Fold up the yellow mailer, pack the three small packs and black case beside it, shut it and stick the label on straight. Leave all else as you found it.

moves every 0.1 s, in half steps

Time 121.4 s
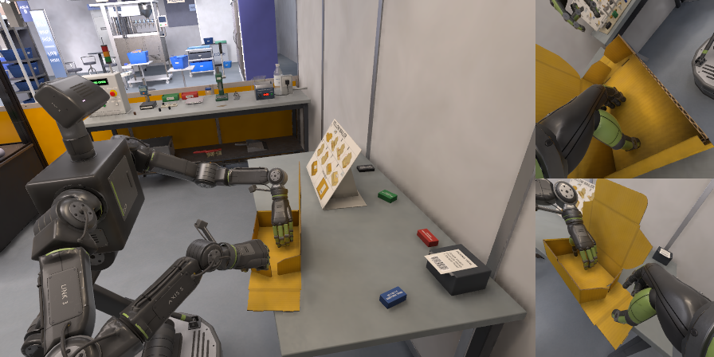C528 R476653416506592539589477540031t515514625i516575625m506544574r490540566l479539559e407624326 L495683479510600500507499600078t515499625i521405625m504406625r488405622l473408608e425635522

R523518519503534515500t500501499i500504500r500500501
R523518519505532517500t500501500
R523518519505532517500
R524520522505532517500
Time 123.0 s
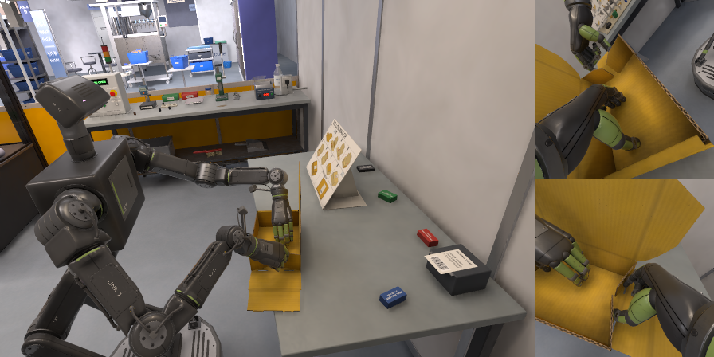C528 R489673439503591542600500493032t515514625i515579625m506544574r490540566l479539559e422648357 L495683479510600500507499600079t515499625i521405625m504406625r488405622l473408608e425635522

hold
hold
R502500504t500499500i500501500
R503500518t500487500i500513500
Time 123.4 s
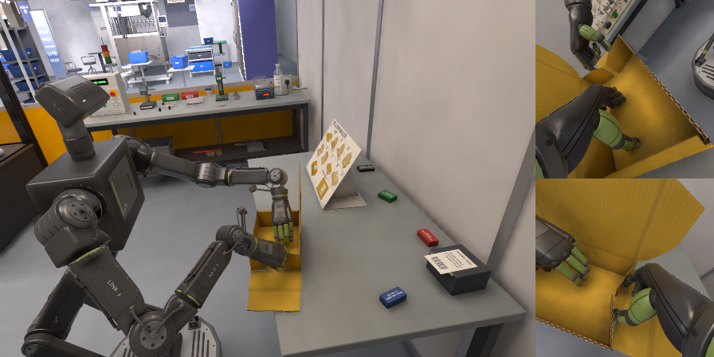C528 R489673440503591542600500493033t515514625i515580625m506544574r490540566l479539559e422648357 L495683479510600500507499600079t515499625i521405625m504406625r488405622l473408608e425635522

R504502534t501476500i501523500
R503502531t501472497i501526497
R505500519t501475493i502521494
R504500511t501482493i502514494
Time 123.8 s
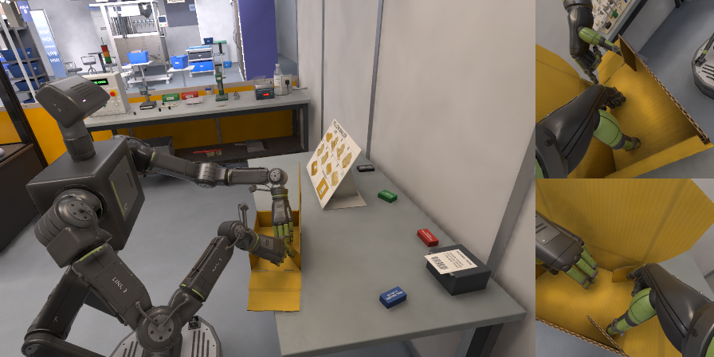C528 R489673445503591542600500493074t515486622i515605624m506544574r490540566l479539559e424649362 L495683479510600500507499600079t515499625i521405625m504406625r488405622l473408608e425635522

R502500510t502488495
R501500508
R501500508t502497499i500506497
R501500508t505499499
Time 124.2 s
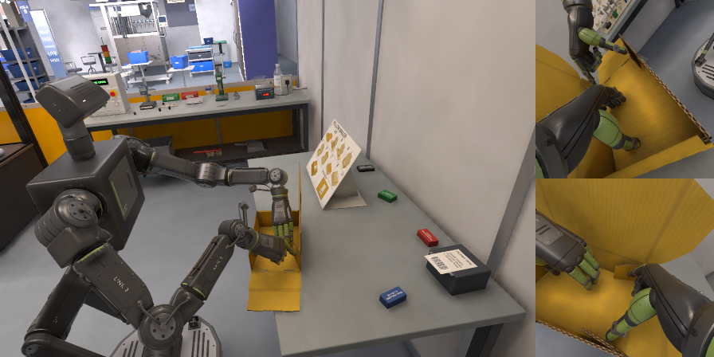C528 R489673447503591542600500493081t514481620i516609622m506544574r490540566l479539559e424649363 L495683479510600500508499600079t515499625i522405625m504406625r488405622l473408608e425635522

R501500508t504501500i500503498
R501500508t503502501i500503499
R502502507t501503501i500502499
R502502507t500503501i500501499
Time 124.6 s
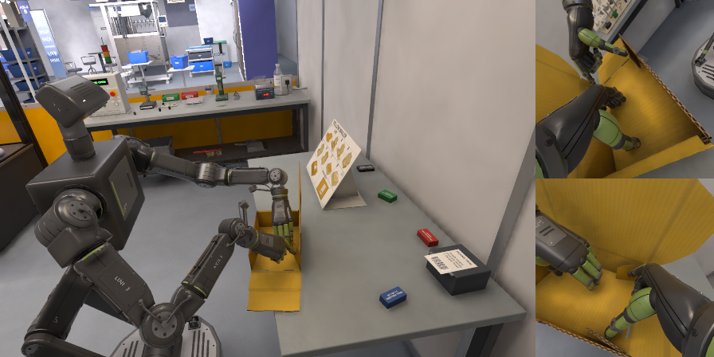C528 R489673448503591542600500493077t517484621i516609622m506544574r490540566l479539559e425650365 L495683479510600500507499600079t515499625i522405625m504406625r488405622l473408608e425635522

R503500505t499503501
R503500505t499503501i500500499
hold
R502502504t499502501i500503499
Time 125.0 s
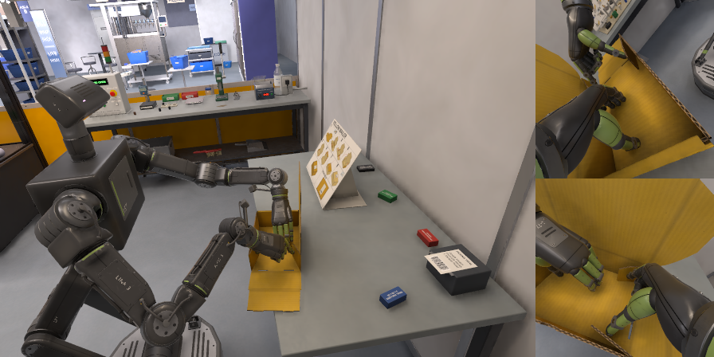C528 R489673449503591542600500493071t516488622i515604624m506544574r490540566l479539559e425650365 L495683479510600500507499600079t515499625i522405625m504406625r488405622l473408608e425635522

R502502504
Rt499501500
R501498498
R497488475
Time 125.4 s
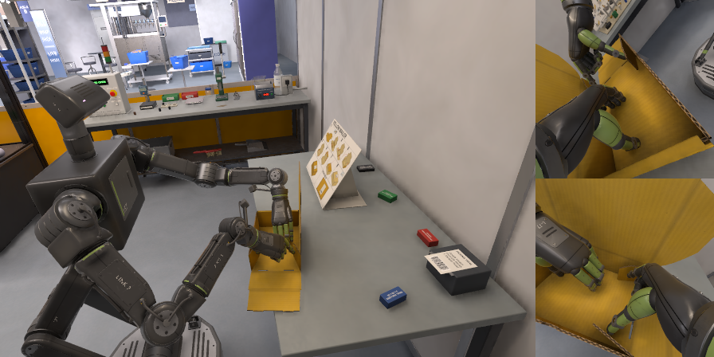C528 R489673449503591542600500493071t515490623i515607623m506544574r490540566l479539559e425650366 L495683479510600500507499600079t515499625i522405625m504406625r488405622l473408608e425635522

R495476449t500499499i500501500e490480448
R491464431t500497499i499500500
R487454427500498500500t500495498i500499500
R480454430498492496500t500496499i500498501
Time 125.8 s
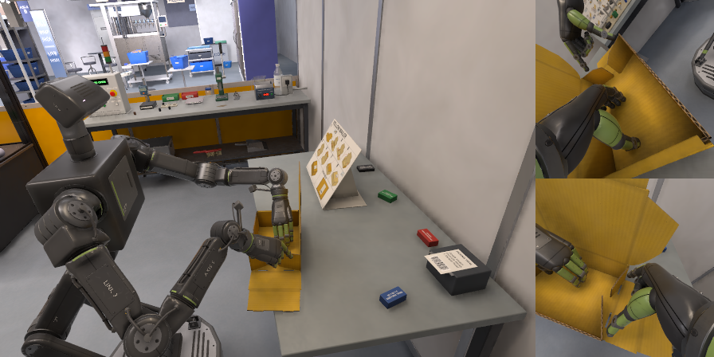C528 R486664434503591542600499494074t515487622i515606623m506544574r490540566l479539559e422645353 L495683479510600500507499600079t515499625i522405625m504406625r488405622l473408608e425635522

R476458434496486492500t500500501
R473468447493478487500t500502502
R473480463491474482500
R476486473491472482500
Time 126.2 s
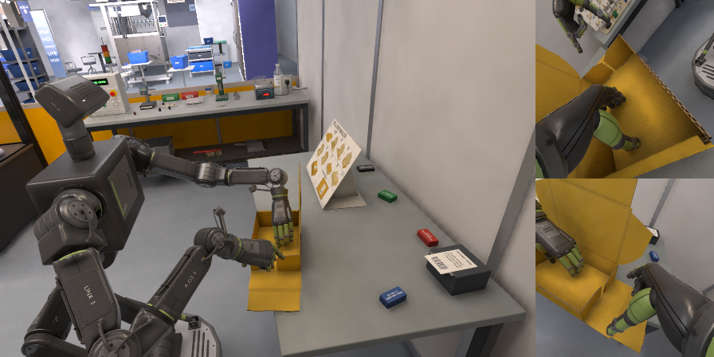C528 R480658423508592538599487511071t515488623i515605624m506544574r490540566l479539559e415637339 L495683479510600500507499600079t515499625i522405625m504406625r488405622l473408608e425635522

R476488475491470482500
R476488473491470482500
R476490473491472482500
R476488473492472481500
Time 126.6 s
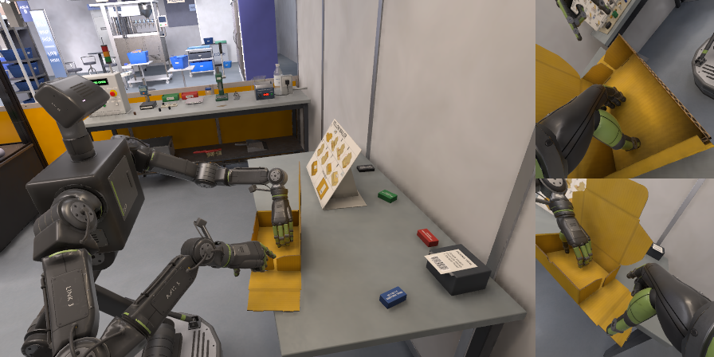C528 R475656417513593534591476532072t515488623i515605624m506544574r490540566l479539559e407629329 L495683479510600500507499600079t515499625i522405625m504406625r488405622l473408608e425635522

R476488473492472481500
R476488473492472481500
R476488473491470482500
R475490474491470482500
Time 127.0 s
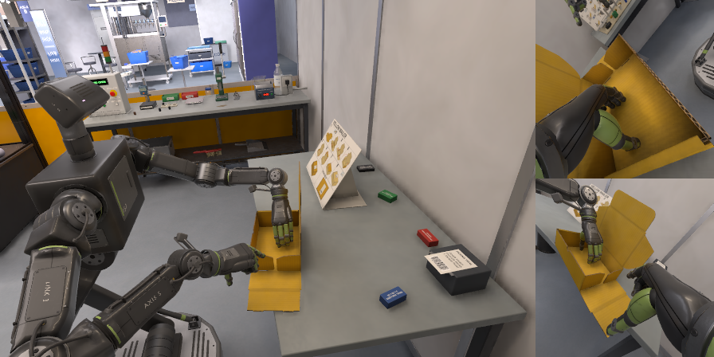C528 R470653411519593532580467550072t515488623i515605624m506544574r490540566l479539559e399616320 L495683479510600500507499600079t515499625i521405625m504406625r488405622l473408608e425635522

R478490477493474484500
R489494486495484491500
hold
R503500503
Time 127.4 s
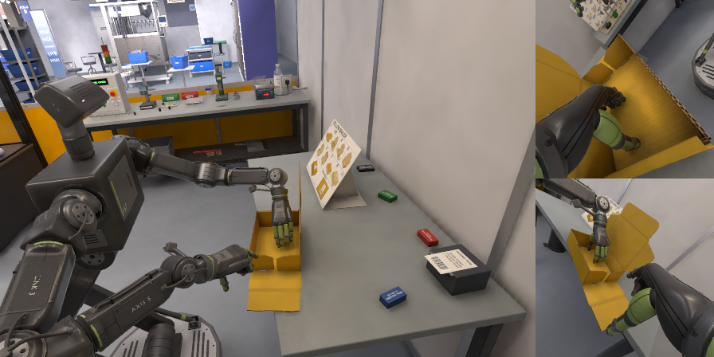C528 R466652407523592531570462561072t515488623i515605624m506544574r490540566l479539559e395607317 L495683479510600500507499600079t515499625i521405625m504406625r488405622l473408608e425635522

R503500503502500501500
R503500503
hold
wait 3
R505500504
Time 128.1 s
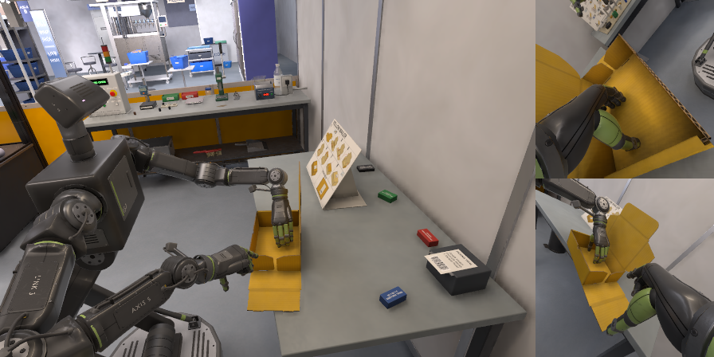C528 R466652407522592531570462561072t515488623i515605624m506544574r490540566l479539559e395607317 L495683479510600500507499600079t515499625i521405625m504406625r488405622l473408608e425635522

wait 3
Rm501500501
Ri502500500m500500511r500499505l500500501
Ri504500500m499509531r499501525l502496512
Ri505501500m498537547r497527550l499509538
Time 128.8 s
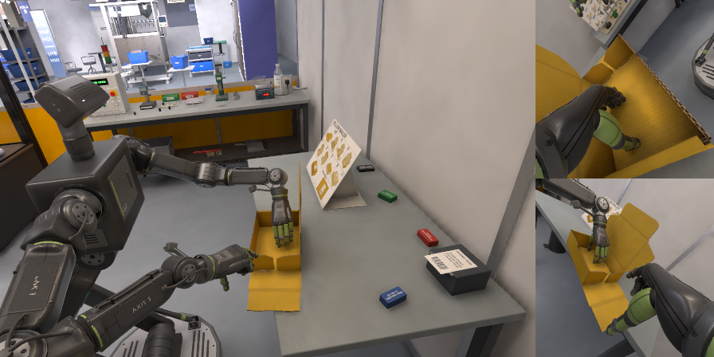C528 R466652407522592532570462561071t515488623i517605624m506544587r490538574l479537562e395607317 L495683479510600500507499600079t515499625i521405625m504406625r488405622l473408608e425635522

Ri504501500m498560539r497556550l493541548
Rm499553520r499558530l491566530
Rr500539507l491555507
Rm500510499r500518498l498527494
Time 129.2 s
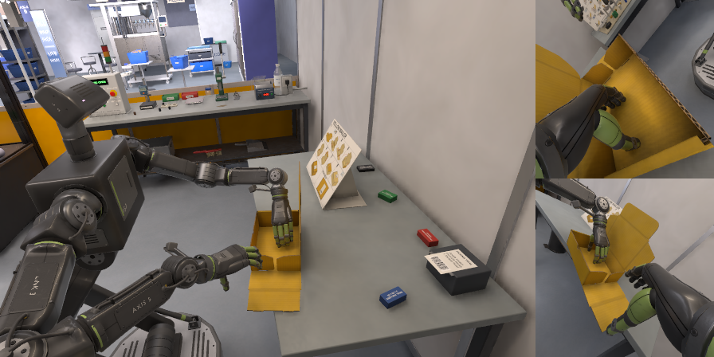C528 R466652407522592532570462561096t515488623i521606624m504601626r487593624l472586609e395607317 L495683479510600500507499600079t515499625i521405625m504406625r488405622l473408608e425635522

Rr500511498l501508496
Rr500507499
Rl501502499
Re496514502
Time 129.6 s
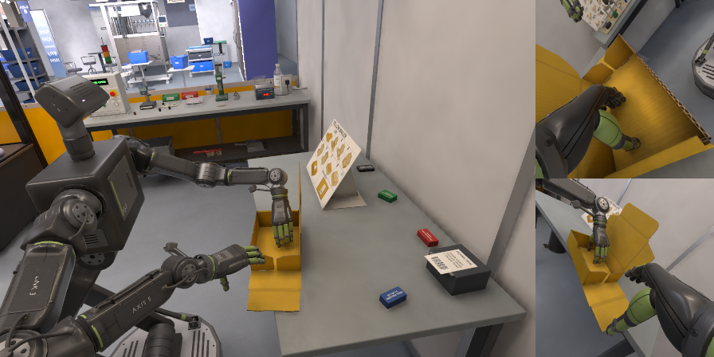C528 R466652407522592532570462561096t515488623i521606624m504606626r488607622l472602603e395607317 L495683479510600500507499600079t515499625i521405625m504406625r488405622l473408608e425635522

R502502504e492530504
Re491536505
Re489538507
Re488546511
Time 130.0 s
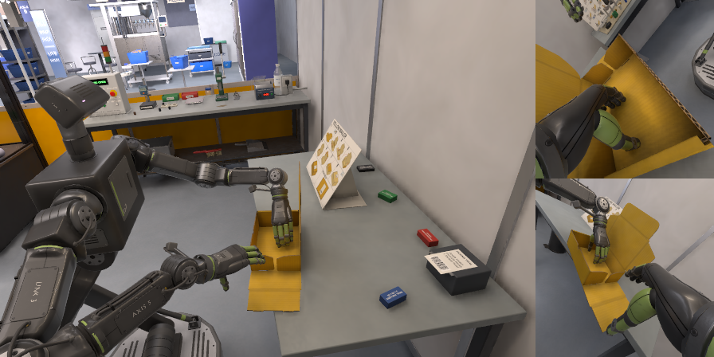C528 R466652407522592532570462561096t515488623i521606624m504606625r488607622l472602603e393614318 L495683479510600500507499600079t515499625i521405625m504406625r488405622l473408608e425635522

R503500503e486554514
Re484566520
Re484572526
Re486574533
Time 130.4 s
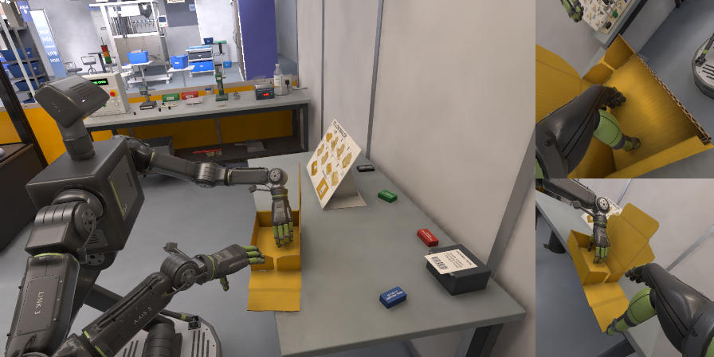C528 R466652407523592532570462561096t515488623i521606624m504606625r488607622l472602603e389628322 L495683479510600500507499600079t515499625i521405625m504406625r488405622l473408608e425635522

Re487578541
Re488580550
Re489580558
Re494576565
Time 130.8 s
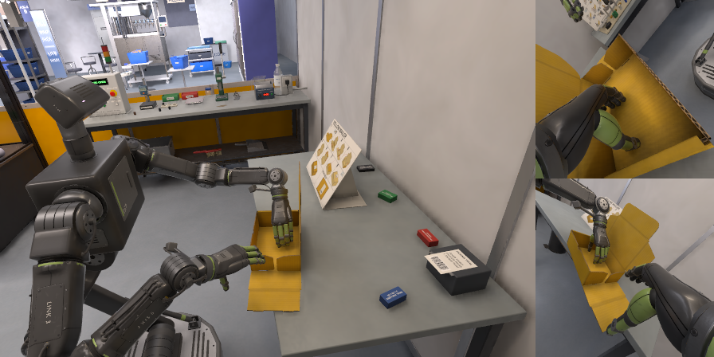C528 R466652407523592532570462561096t515488623i521606624m504606625r488607622l472602603e386645332 L495683479510600500507499600079t515499625i521405625m504406625r488405622l473408608e425635522

Re497572570
Re501566575
Re502548561
R503500503499500502500
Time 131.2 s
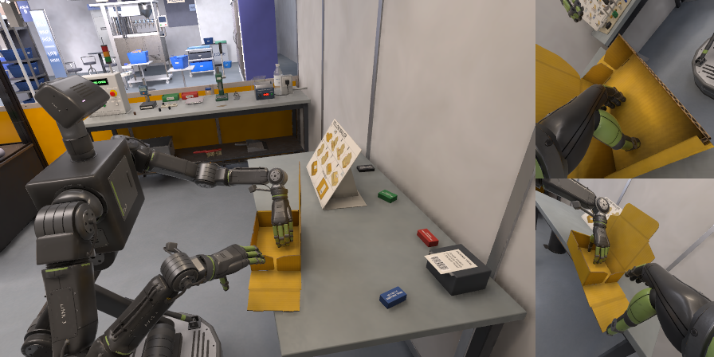C528 R466652407523592532570462561096t515488623i521606624m504606625r488607622l472602603e386659346 L495683479510600500507499600079t515499625i521405625m504406625r488405622l473408608e425635522

hold
R503502503
hold
hold
Rt500506501i500495501m500497500r500496500
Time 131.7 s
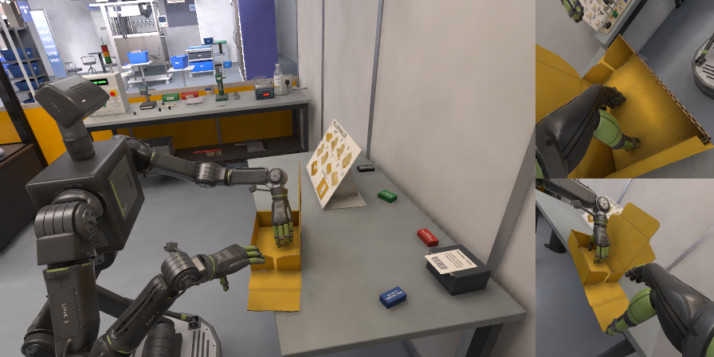C528 R466652407522592531570462561096t515488623i521606624m504606625r488607622l472602603e386659347 L495683479510600500507499600079t515499625i521405625m504406625r488405622l473408608e425635522

Rt500516502i500484502m500488500r500488500l500494504
Rt500515501i500484501
Rt500512500i500488500m500489500r500489500
Rt500508500i500492500m500488500r500489500l501494503
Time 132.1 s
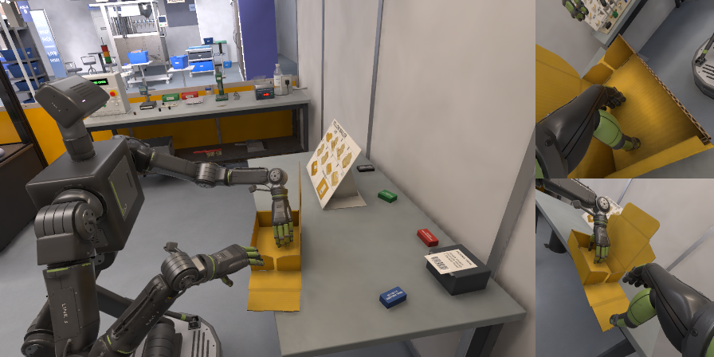C528 R466652407522592531570462561073t515504625i521589626m504594625r488595622l472597606e386659347 L495683479510600500507499600079t515499625i521405625m504406625r488405622l473408608e425635522

Rt500505500m500494500r500490500l501493503
Ri500497500m500495500r500496500l500492502
Rt500503500i500500499m500501500r500497500l500494501
Rt500509500i500497500m500499500
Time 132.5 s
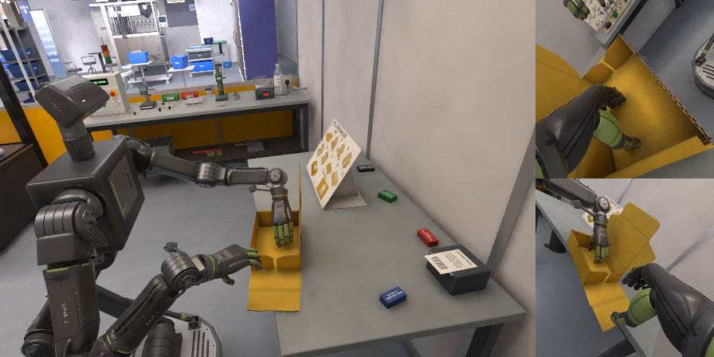C528 R466652407522592531570462561061t515510625i521585625m504587626r488586622l473587609e386659347 L495683479510600500507499600079t515499625i521405625m504406625r488405622l473408608e425635522

Rt500501500i500499500
Rt500498500i500500501m500497500
Ri500501500
R503502503
